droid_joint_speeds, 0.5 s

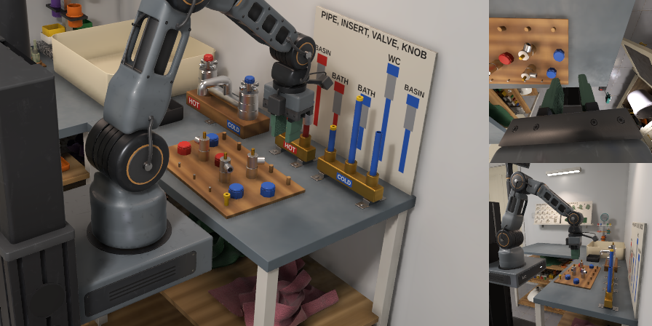R joints -3 14 115 0 51 -6, 457 21 939, 0 1 -100, 15 -99 0, 28. Torso joints 450. Base. Camera -546 -1057 1667, 56 67 -48, 79 -62 5

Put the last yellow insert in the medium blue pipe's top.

[-0.27, -0.02, 0.69, 0.00, -0.68, 0.10, 0.70, 0.000, 0.000, 0.000, 0.000]
